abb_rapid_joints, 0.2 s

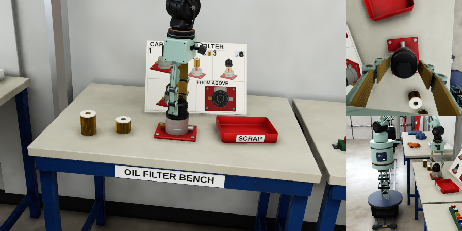R joints -44 50 96 0 34 -122, 622 575 116, 0 0 -100, -23 -97 0, 83. Torso joints 222. Base. Camera 720 -692 618, -8 91 -40, 99 11 4
MoveAbsJ [-44.2,49.5,96.1,0.0,34.3,-122.3], vmax, fine, tool0;
g_MoveTo 83.3;
Set_torso [221.8];
Set_base [0.0,0.0,0.0];

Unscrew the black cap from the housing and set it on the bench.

MoveAbsJ [-44.2,49.5,96.1,0.1,34.3,-101.8], vmax, fine, tool0;
Set_base [0.1,0.0,0.0];
